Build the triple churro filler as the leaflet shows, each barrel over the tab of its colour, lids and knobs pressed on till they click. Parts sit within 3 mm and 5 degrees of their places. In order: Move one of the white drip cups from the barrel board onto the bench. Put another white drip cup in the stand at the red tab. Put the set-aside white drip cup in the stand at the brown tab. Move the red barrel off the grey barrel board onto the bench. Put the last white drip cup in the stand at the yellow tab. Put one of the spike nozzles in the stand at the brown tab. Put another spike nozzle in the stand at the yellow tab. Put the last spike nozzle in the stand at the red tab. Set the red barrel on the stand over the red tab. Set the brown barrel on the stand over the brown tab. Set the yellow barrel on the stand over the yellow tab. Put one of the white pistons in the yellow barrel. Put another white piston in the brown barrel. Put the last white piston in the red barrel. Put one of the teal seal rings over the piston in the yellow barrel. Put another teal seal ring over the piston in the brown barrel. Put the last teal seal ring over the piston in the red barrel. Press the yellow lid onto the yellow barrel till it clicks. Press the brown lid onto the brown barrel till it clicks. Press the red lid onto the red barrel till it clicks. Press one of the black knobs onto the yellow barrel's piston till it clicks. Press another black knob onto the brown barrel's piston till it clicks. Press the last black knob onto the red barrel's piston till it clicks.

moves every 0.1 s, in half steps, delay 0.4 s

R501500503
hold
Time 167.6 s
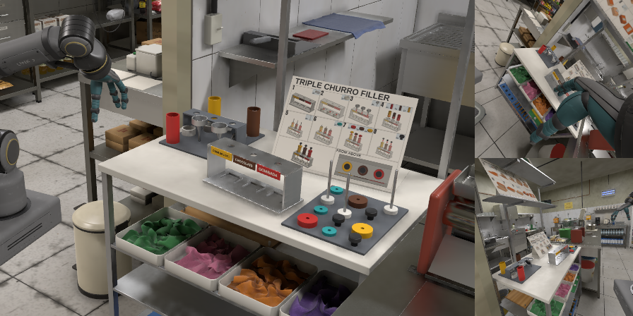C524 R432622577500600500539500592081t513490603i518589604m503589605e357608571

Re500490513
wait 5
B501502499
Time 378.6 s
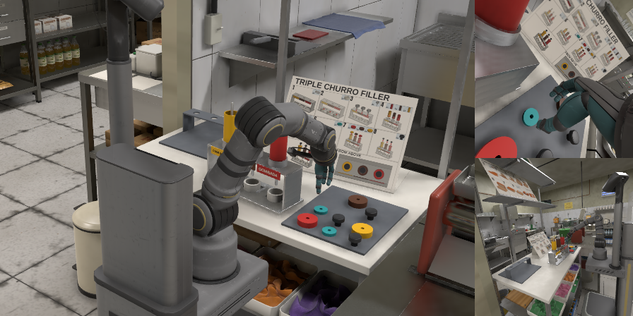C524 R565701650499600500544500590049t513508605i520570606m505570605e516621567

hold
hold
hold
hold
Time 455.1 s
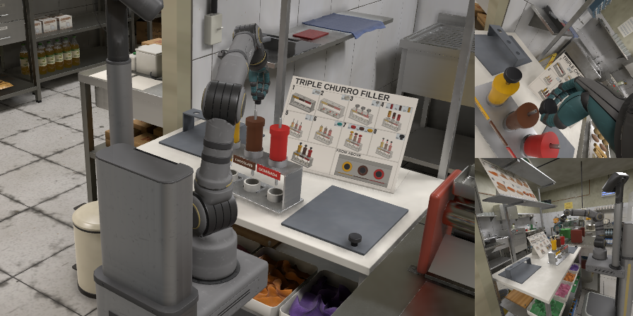C524 R517644680500600500547500588027t513520604i520559605m505559605e495615580

hold
hold
hold
hold
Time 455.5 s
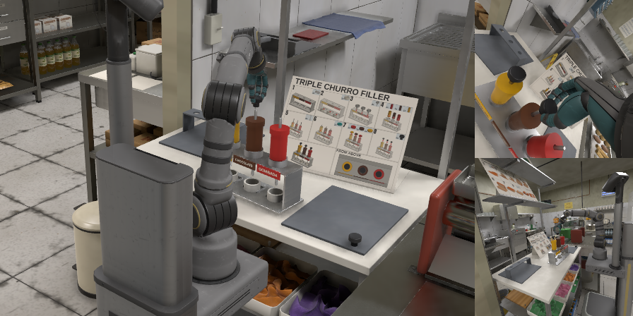C524 R517646680500600500546500589027t513520604i520559605m505559605e495615580

hold
hold
R500508500
R500516500
R501522498t502510498i499495499
R501522498
R501516498
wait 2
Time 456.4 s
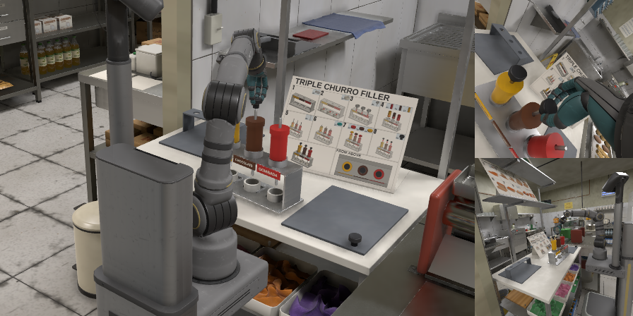C524 R516648680500600500546500589027t513520604i520559605m505559605e495615579

hold
hold
R503506499t501517496i499491498m500492497
R503512499t502526491i498487496m499488495
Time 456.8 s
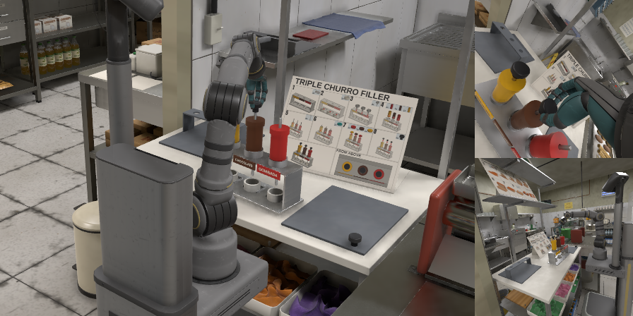C524 R516650680500600500547500589027t513519604i520559605m505559605e496615579

R503518499t502527491i498486496m499487495
R502520501t503527490i498485496m500486495
hold
hold
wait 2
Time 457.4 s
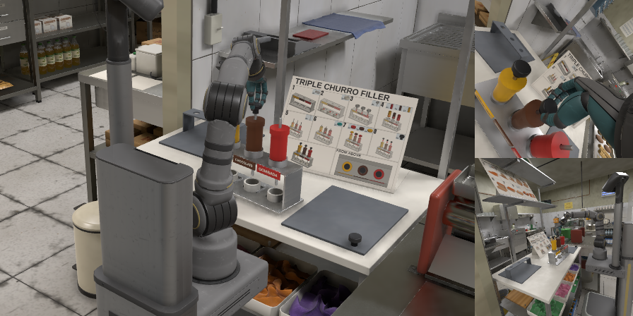C524 R516652680500600500546500589025t513521604i520559605m505558605e496615578

R502506501t501514496i499492498m499493498
R502500501t500500501i500499500m500499500
Rt500499500i500501500m500501500
Rt500499500i500502500m501502500
Rt500499499i500503500m500502500
R503498499t500498500i500503500m500503500
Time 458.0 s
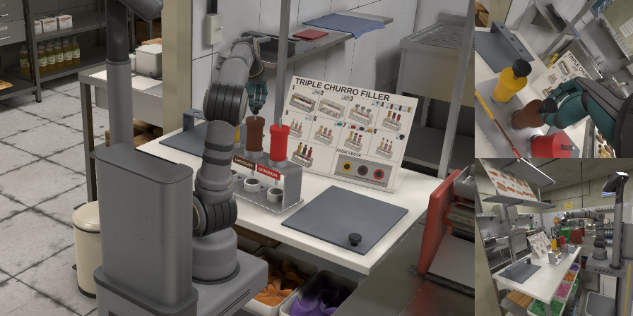C524 R516652680500600501546499589026t514520604i520559605m505559605e496615578

R503482499t500492500i500507500m500508500
R505462498t500493500i500505500
R513438488500502500500t499495500m500504500
R524426475500506500500
R549446447500510500500e527504467
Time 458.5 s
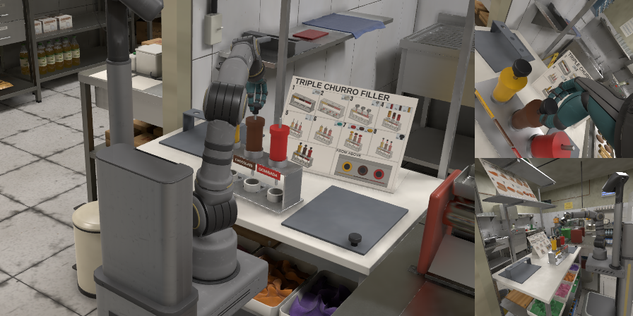C524 R516652680500600500546500589033t514517604i521563605m506562605e496615578

R570482423500512500500e544508437
R585522405499514502500e554516413
R592552397499514502500
R593566395500514500500
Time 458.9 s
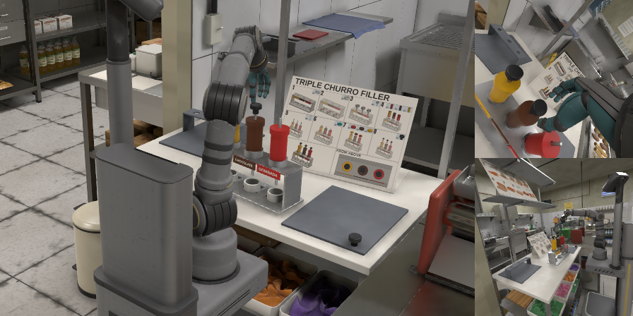C524 R518643678500600500548500588044t513511604i521567605m506568605e496615578

R593574395500512500500t500501500
R593576393498512499500e522536408
R591576394498512499500e516538414
R591578394498512499500
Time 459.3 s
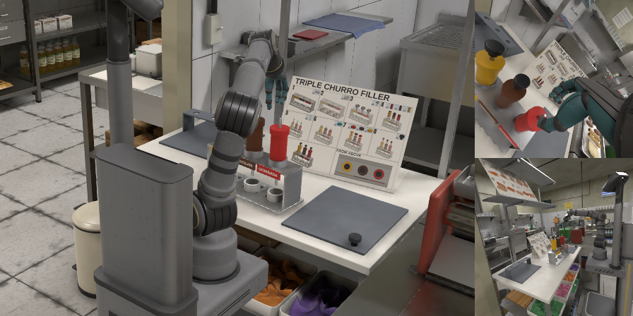C524 R531646664499600500554500584045t513510604i521567605m506568605e503617568

R593578395498512499500
R593578395500512500500
R593576395500512500500e496536441
R591578394500514500500e496536446
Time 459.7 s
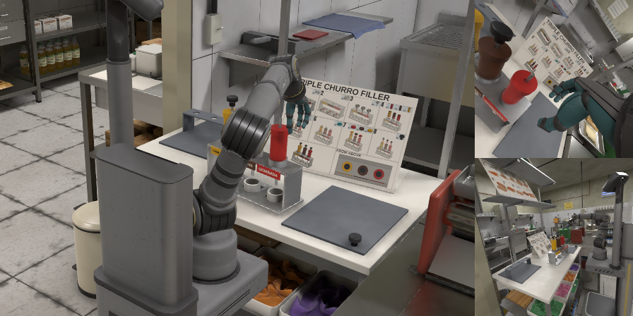C524 R545657648500600501559500581044t513511604i521567605m506568605e507622554

R591578394498514499500e498534453
R590582396498514499500
R589586400498512499500
R581598410498512499500
